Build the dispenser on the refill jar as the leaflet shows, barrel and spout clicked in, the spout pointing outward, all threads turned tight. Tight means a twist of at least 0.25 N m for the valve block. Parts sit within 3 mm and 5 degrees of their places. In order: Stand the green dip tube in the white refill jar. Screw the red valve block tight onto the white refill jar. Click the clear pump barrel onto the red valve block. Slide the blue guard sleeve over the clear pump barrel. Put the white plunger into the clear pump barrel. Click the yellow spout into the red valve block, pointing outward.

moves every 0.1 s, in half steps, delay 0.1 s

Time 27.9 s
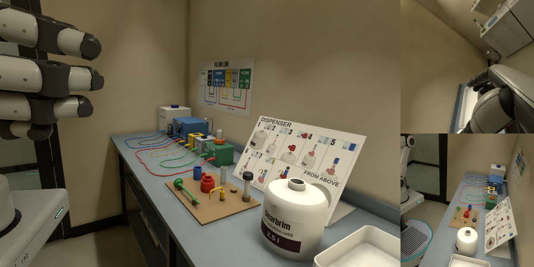C514 R467490311583510555551524418136t521485675i530648677m506649678r482650673l460647646e363465400

hold
Ri499500500m500498500
Ri497500500m500473498r500485502l500497502
Ri494500500m501437479r501441491l502469509
Ri493500499m502425446r502418458l509424494
Rm503449441r503434425l510416453
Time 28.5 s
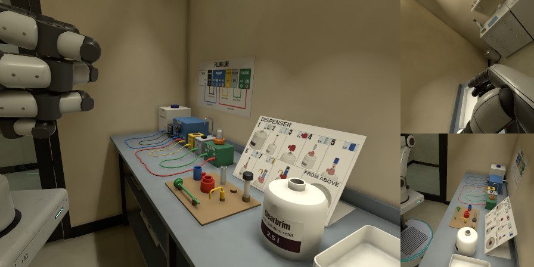C514 R467490311583510555551524418132t521485675i528648677m506628677r482637674l460643648e363465400

Rm502481460r502473443l505453435
Rm501496486r501495474l502490452
Rm500499491r501500496l500501485
Rr501500497l501500497
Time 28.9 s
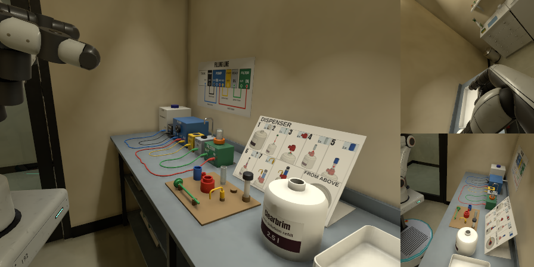C514 R467490311583510555551524418097t521484675i522643678m509562612r485557601l469555591e363465400

Rr500500497l500500497 B504503500
Rm500500499r500500497l501500497 B514509500
Rr500500497l500500498 B527518500
Rr500500497 B539525499
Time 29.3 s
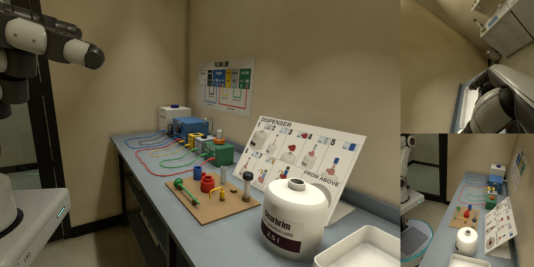C514 R468490312583510555551524418097t521484675i522643678m509562606r486556597l470555586e365464402

B545529499
Rr500501499 B545529500
B541527500
B532521499
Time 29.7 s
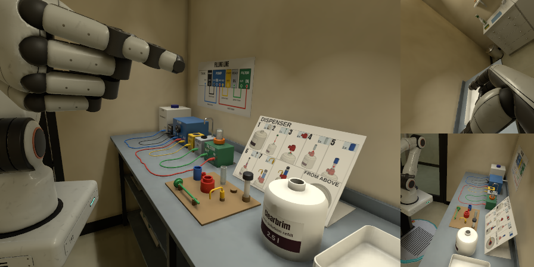C514 R485490328583510555551524418097t521484675i522643678m509562606r486557594l470555585e381465417

B521514499
hold
hold
hold
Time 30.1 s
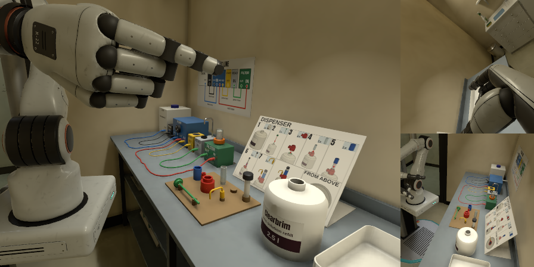C514 R494490336583510554551524417097t521484675i522643678m509562606r486557594l470555585e389465425

hold
hold
R495500502493490505500t500504501i500498500
R487502502483480509500t500509501i500492500
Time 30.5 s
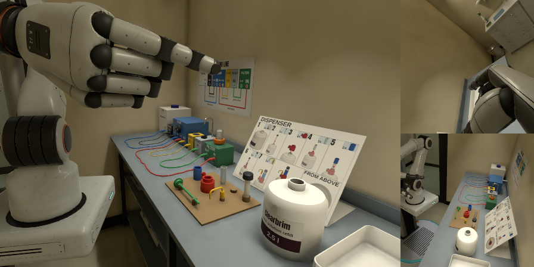C514 R493490335583510554551524418097t521484675i522643678m509562606r486557594l470555585e389465425

R479504500476468514500t500513501i500492499
R469506501474456518500t500513500i500493498
R461508501474448518500t500512500i500492499
R459512504478446515500t500512500i500488500
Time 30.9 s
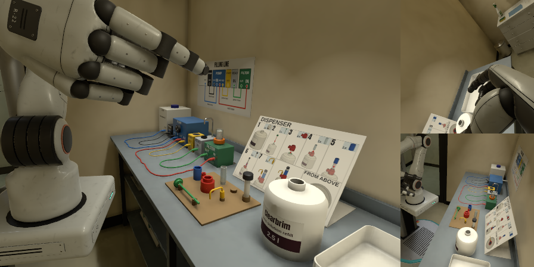C514 R488492337568527568566518427077t522499677i522632678m509562606r486557594l470555585e395458416

R461516508483442514500t500513500i500486500
R469520515487440511500t500512500i500486497
R480526523490440510500t500510499i500487489
R491530532491438511500t500509494i501487481
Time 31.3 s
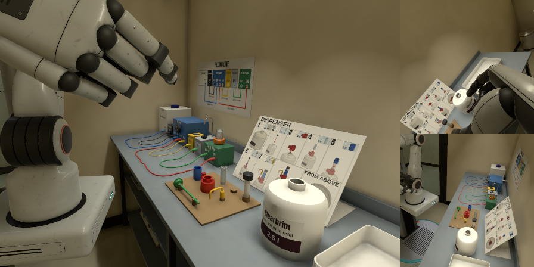C514 R477497340534544583588517456052t522515677i522615677m509562606r486557594l470555585e400452398

R501532539492438510500t500510487i502489484
R507536545493438508500t501508485i502490491
R511540554492438507500t500503492i501491498
R514542561490438506500t501506491
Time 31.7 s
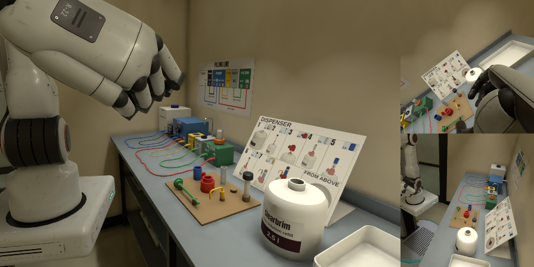C514 R475504348492550586598522497030t522528664i524598657m509562606r486557594l470555585e402449383

R515542563491438504500t502510493i501495500
R513544567491438504500t502510495
R512546569490440501500t501507499i500498500
R508544568491442500500
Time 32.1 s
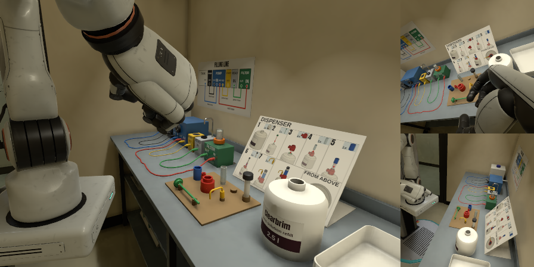C514 R475514361452555569588527539017t524538655i525590657m509561605r486557594l470555585e408449373

R504546571489440499500t500502500
R503546573490438497500t500502500
R500544569491440495500t500500499i500497499m500500499r500500499l500500499
R499544568494440494500t500501500i500500499m500501500
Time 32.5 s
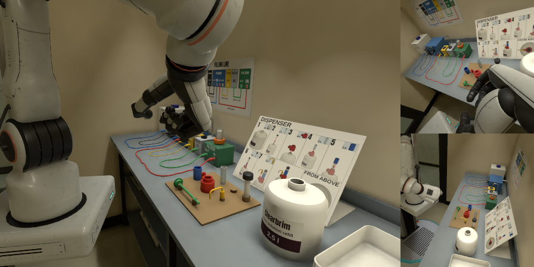C514 R475524374428559536562532572012t524542655i525590657m509561605r486557594l470555585e416450371

R496544569494438494500
R493544565495440493500i500501500m500500501l501500500
R493544562496442491500
R492542560498442492500
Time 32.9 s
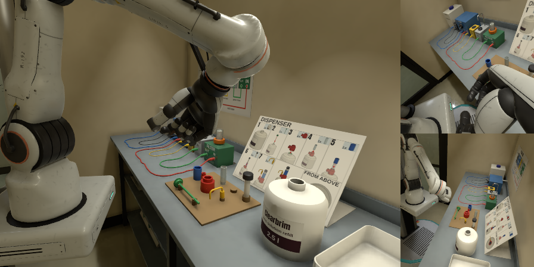C514 R474534387422562496524535591012t524543655i525590656m509562605r486557593l470555584e424451373

R492542560499440493500
R491540561502438492500
R490540559502440492500
R490540559502440492500
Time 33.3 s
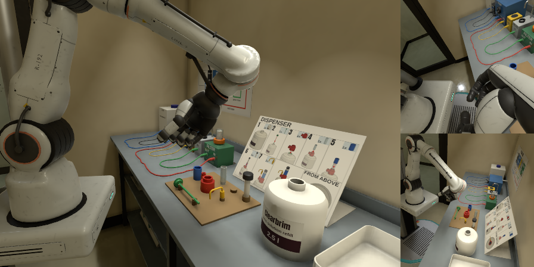C514 R473544398435565462482536592012t524543655i525591656m509562606r486557593l470555584e431453380

R491540557504440493500
R492540555506440494500
R491540557506440497500
R493538558508440498500
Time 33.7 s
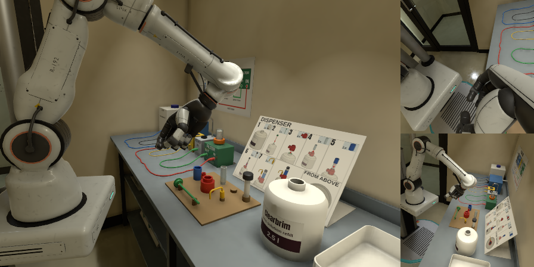C514 R473553410462568438444537574012t524543655i525591656m509562606r486557593l470555584e435455389

R494538556507442499500
R493540558509440500500
R492540560508438502500
R493540558508440502500
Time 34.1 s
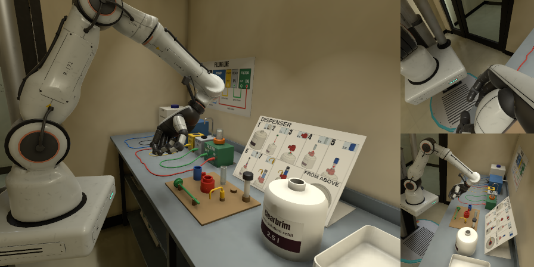C514 R473563422493571430416534543012t524543655i525591656m509562606r486557593l470555584e437458401

R496540557509442505500
R498540556508442507500
R498544556506442510500
R501546556505442512500
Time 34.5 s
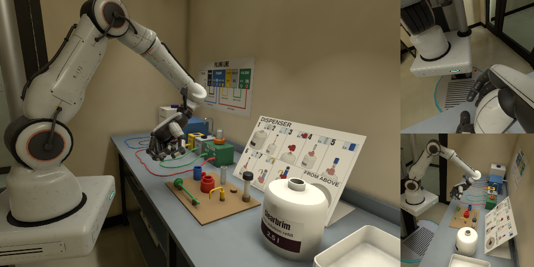C514 R474572436522575437405530503012t524543655i525591656m509562606r486557593l470555584e436462413

R505550553506444515500
R510550547506450515500
R513544530503464511500
R511532513502476508500
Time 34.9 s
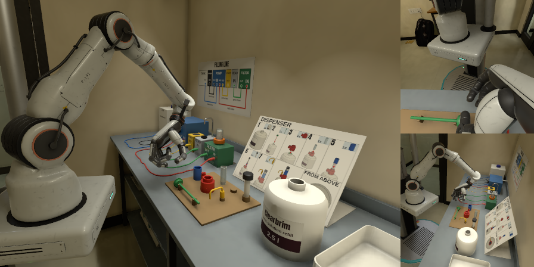C514 R476583448537579452409520464012t524543655i525591656m509562606r486557593l470555584e436469424

R507516504
R500504500
R498498499500500500500
hold
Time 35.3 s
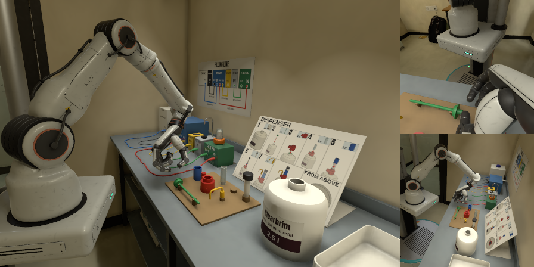C514 R478588451539581456412517455012t524543655i525591656m509562606r486557593l470555584e437472427

hold
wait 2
R497498496
R498498495
hold
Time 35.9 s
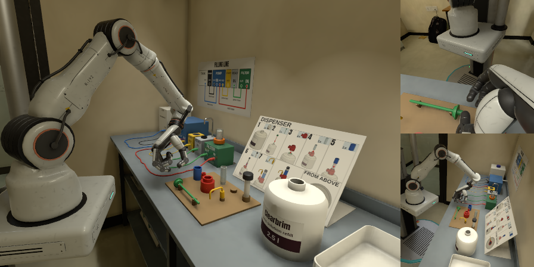C514 R477588450539581456412517455012t524543655i525591656m509562606r486557593l470555584e437472427

R499498497
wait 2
R500504496
R501510494
R504514493
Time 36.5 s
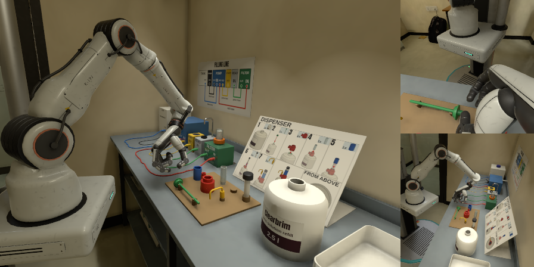C514 R477589450539581456412517455012t524543655i525591656m509562606r486557593l470555584e437472427

R504514493
R504514493502500501500
R503514490
R503514490
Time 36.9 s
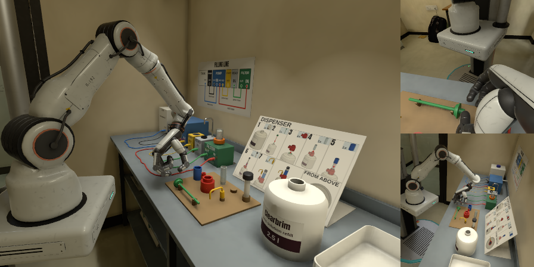C514 R478592449538581456412517455012t524543655i525591656m509562606r486557593l470555584e438473428

R502514492
R504518493
R504522493503498499500
R501524494
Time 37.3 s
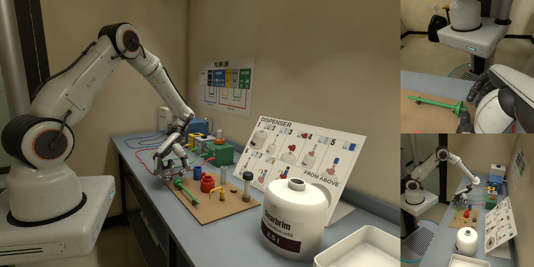C514 R480596447538581456412517455012t524543655i525591656m509562606r486557593l470555584e439474428

R501524494
R504518493500500500500
R504510493
R502504497
